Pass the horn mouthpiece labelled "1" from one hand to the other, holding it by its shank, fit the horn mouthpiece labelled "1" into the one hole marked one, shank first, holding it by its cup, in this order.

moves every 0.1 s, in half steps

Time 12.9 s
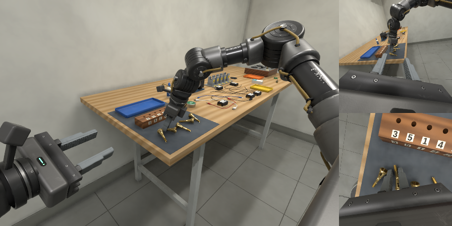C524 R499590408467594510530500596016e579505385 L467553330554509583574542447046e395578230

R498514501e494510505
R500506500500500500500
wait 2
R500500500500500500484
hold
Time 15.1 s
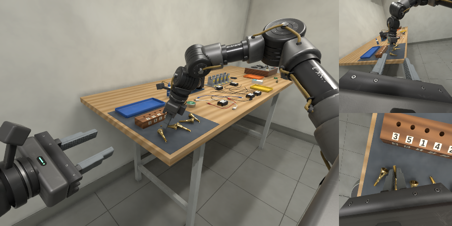C524 R499586408467594510530500596007e580503384 L467553331555509583574542447046e396578231

R506424500497502500500e513470484 L513496534505504509500
R507408499493506501500e513466481 L516494544508504512500
R503416500484514506500 L518492555509506513500
R500442503477520509500 L520492564510508515500
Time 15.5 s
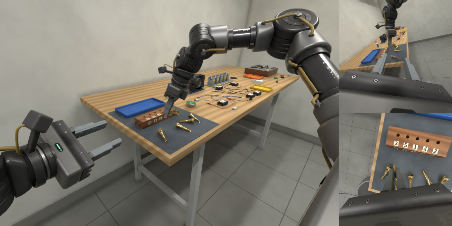C524 R500570408466594507534505594007e582497381 L470551339557509582568550447046e398578242

R498466507472524511500 L521492568511508517500
R496480508469526510500 L523490570513508518500
R495486507469526510500 L523490570513506518500
R494486505471526512500 L523490567511508517500
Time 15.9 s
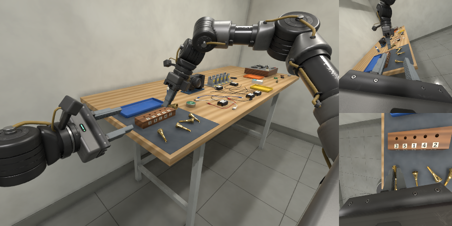C524 R499564410459591494549527583007e584500383 L475550354560510579558562448046e402576256

R495486507472526511500 L523492567511508517500
R495486507472526511500 L521490568511506517500
R495486507471526512500 L523490570511506517500
R495486507471526512500 L521490568511508517500
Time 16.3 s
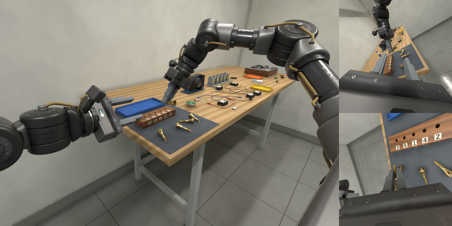C524 R498562411451586485560546566007e587504385 L480548368564511577548573450046e408572269

R495486510471526512500 L523492570513508518500
R494486508472526511500 L521492568510506518500
R494484508472526511500 L521490568511506517500
R494484508471526512500 L523490567511508517500
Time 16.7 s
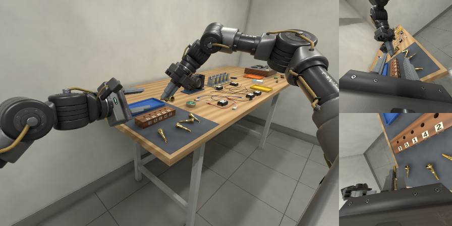C524 R497559413441578478566562543007e590510388 L484546382566513574535582454046e414565280

R495484510472526513500e528524508 L523492567511508517500
R496486511471526512500e529518504 L523492564510506515500e533444542
R495482510472526511500e530512501 L525494557508504512500e530442535
R495484510472526511500e528514502 L526496549505502509500e529450531
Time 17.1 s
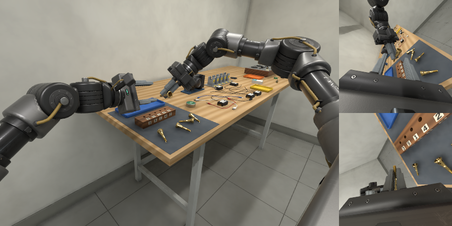C524 R496556415431568476566573516007e596513389 L489545395569515571524588459046e421555290

R494484508475522511500e528514502 L525502539504502505500e526466525
R496488508479520510500e523512502 L525504529e521474519
R498492507485514507500e518508500 L518504519e515482511
R498494504488510505500e511506501 L513504512e511488509
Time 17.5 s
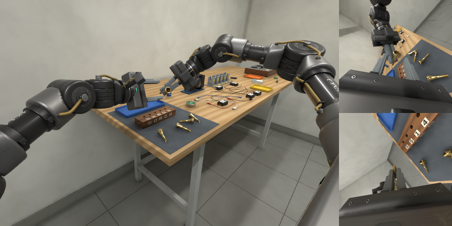C524 R495553417423559476562578496007e600516389 L494545402569515571522589460046e426549294

hold
hold
hold
hold
L500498500
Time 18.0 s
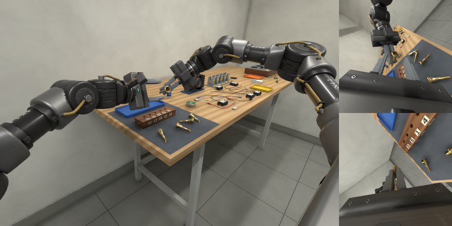C524 R495553417422558476561579492007e601516389 L495546403569515571522589460046e427548294

hold
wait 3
L512502511
L524506525e523482517
L532508531498498501500e528474521
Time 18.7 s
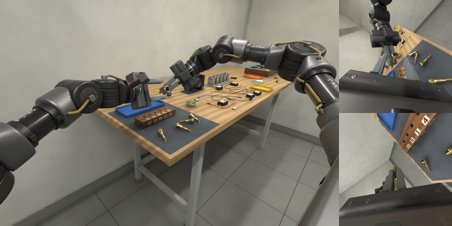C524 R495553417422558476561579492007e601516389 L497546405569515571522589460046e429547296

L527506529e530476519
L524504525
L518502519
L512502511
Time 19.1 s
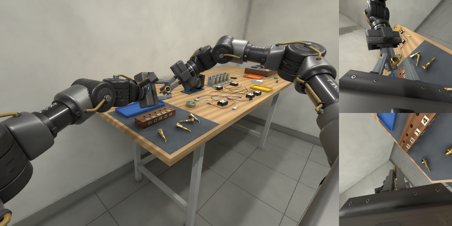C524 R495553417422558476561579492007e601516389 L502547411569516571522589459046e435544300

hold
hold
hold
L499500498500500500460
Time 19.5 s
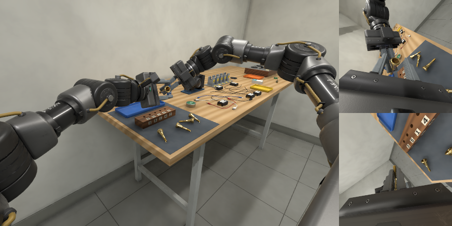C524 R495553417422558476561579492007e601516389 L503547411568516571522589459046e436544301

L500500500500500500460
L500498500500500500460
hold
L499500498500500500468
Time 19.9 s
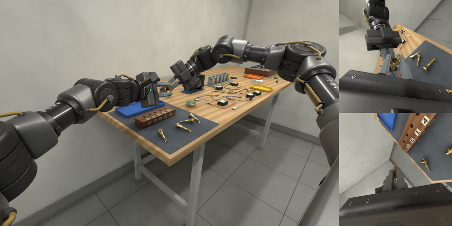C524 R495553417422558476561579492007e601516389 L503547411568516571522589459024e436544301

hold
L500500500
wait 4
R500498497500500500538
hold
hold
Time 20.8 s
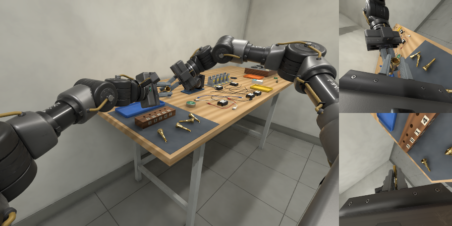C524 R495553417422558476561579492017e601516389 L503547411568516571522589459024e436544301

hold
R500500500
hold
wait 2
R503498500 L504494492500500497500
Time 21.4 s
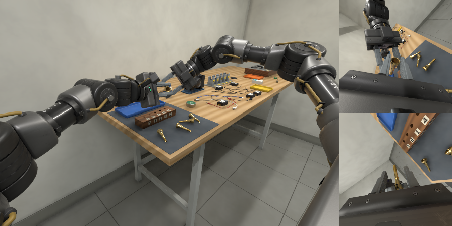C524 R495553417422558476561579492045e601516389 L503548411568516571522589459024e436544301

R510492502 L511486482499498496500
R518484506 L510488487495492491500
R528478508 L498496504489486483500
R539476512500502500500 L488506523484482475500
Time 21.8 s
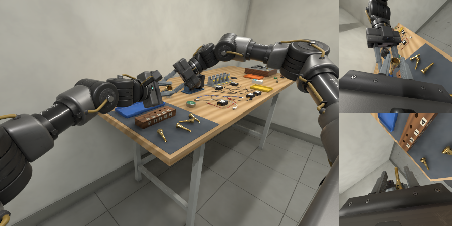C524 R498550418422558476561579492045e603515388 L504546410566514574530585457024e435545300

R548476517502504499500 L483510533481478472500
R555480519503506500500 L482510534481476472500
R561488522504508499500 L480508532481476472500
R562494523507510499500 L480510532483476470500
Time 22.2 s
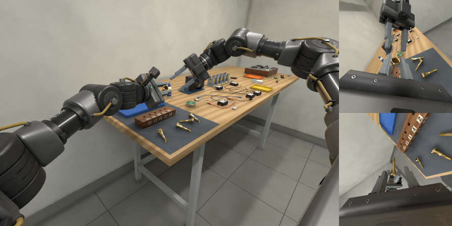C524 R509546422421558481561579491045e611513386 L500548416556512582553571453024e438550302

R563498525507512499500 L480512532483476470500
R563498525507512499500 L480512532482478473500
R565498527506512498500 L482512531481478472500
R563498525507512499500 L482512531481476472500
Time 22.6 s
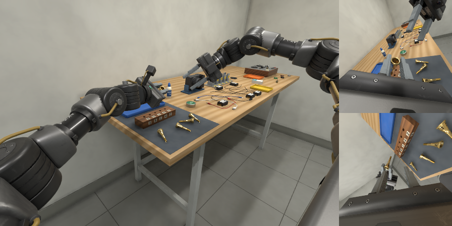C524 R522546427420560490560579490045e620513382 L496550423545513588573552455024e442553304

R563498525507512499500 L482512531481476472500
R563498525507512499500 L480512532481476472500
R560498525506512498500 L482512531482478473500
R555500521506512498500e532514488 L481514530482478473500
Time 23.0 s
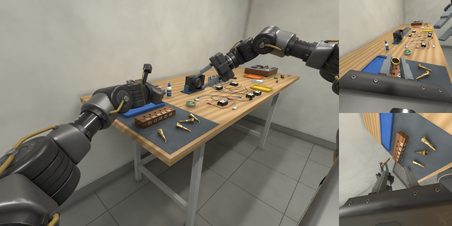C524 R535546432420560500560579489045e629515379 L493553430534517593588530462024e449554307

R550498518504510499500 L479514531481476472500
R543498516504508499500 L481514530481476472500
R536498514504506499500 L484512527484478475500
R526498509503506500500 L486520520488482479500
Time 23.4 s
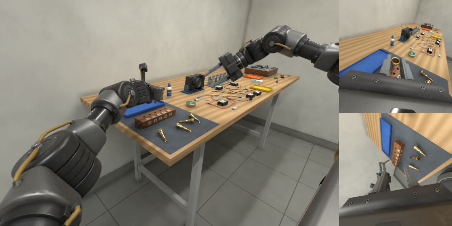C524 R544545436421561507559579487045e634517377 L489556436523524594596508475024e458552310

R519498507502504499500 L490532513491488487500
R511500504502502499500 L494540508494494492500
L498540504
L500530500
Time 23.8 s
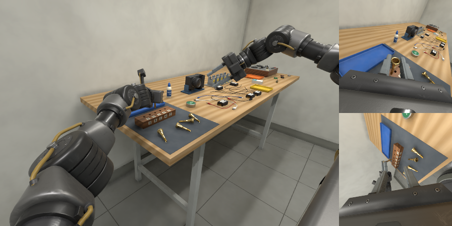C524 R547545437421561509559579487045e635518376 L487564438519527594598500480024e462554311

R500498500
L499502498
hold
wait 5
L500506500
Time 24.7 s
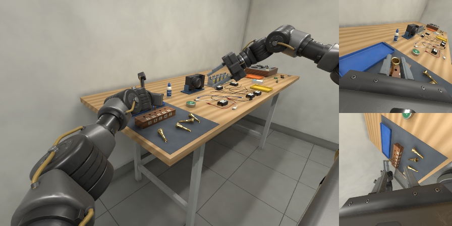C524 R547545437421561509559579487045e635517376 L487565438519527594598500480024e461555311

L498514501
L498516501
L500514500
L500516500
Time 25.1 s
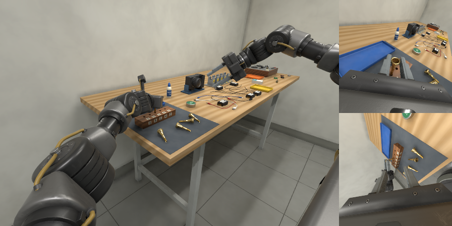C524 R547545437421561509559579487045e635517376 L487568438519527594598500480024e462557311

L499518498
L499520498
L499524498
L500524500
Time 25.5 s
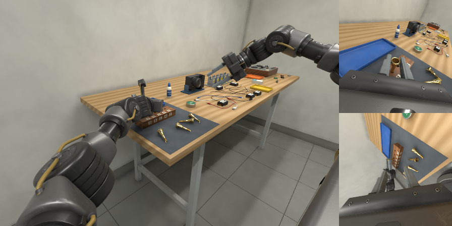C524 R547545437421561509559579487045e635517376 L487573438519527594598500480024e462559311

L500522500
hold
hold
L500506500500498500522
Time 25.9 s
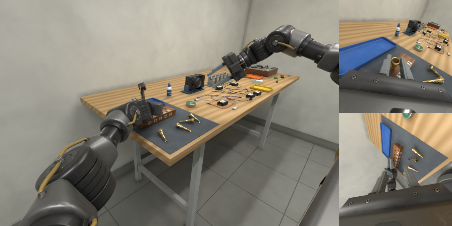C524 R547545437421561509559579487045e635517376 L487575438519526594598500480024e462561311

hold
hold
hold
L500498497
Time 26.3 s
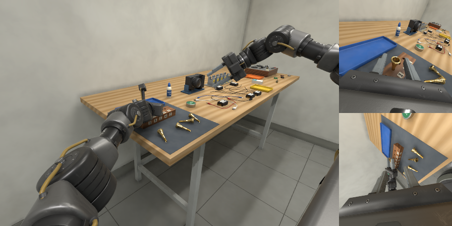C524 R547545437421561509559579487045e635517376 L487576438518526595598500481046e462562311

L500496497
L497496497
L498482491
L495466478
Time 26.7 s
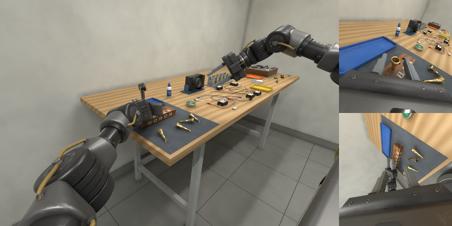C524 R547545437421561509559579487045e635517376 L487575438518527595598500481046e461562310

L491448455
L486442434e420518468
L485444426e423516465
L486454431
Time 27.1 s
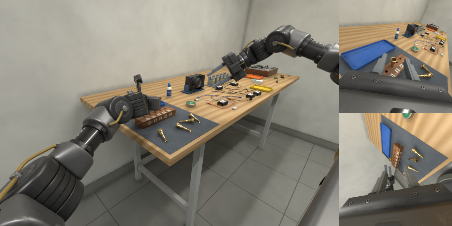C524 R547545437421561509559579487045e635517376 L485564426518526595598500481046e446564305

L490466448500502500500
L494480465
L497490484
L498496494
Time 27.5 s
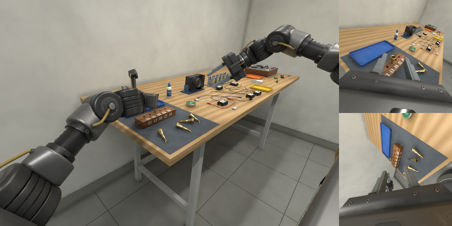C524 R547545437421561509559579487045e635517376 L483559418519526595598500480046e440564301

hold
hold
hold
hold
